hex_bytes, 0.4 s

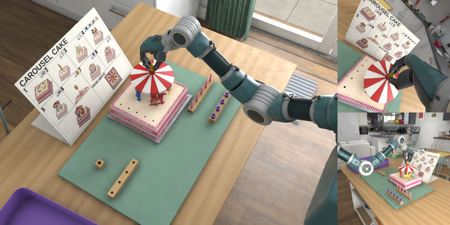R -59 915 821, -4 100 0, -86 -4 52, 9, tips 16 34 124, 24 57 125, 6 60 124, -10 43 56, -22 41 51. Base. Camera 1143, 0 82 57, 100 0 0

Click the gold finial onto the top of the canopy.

7FC802880800800800FFF800800800800800800800800800800800800800800800800800800
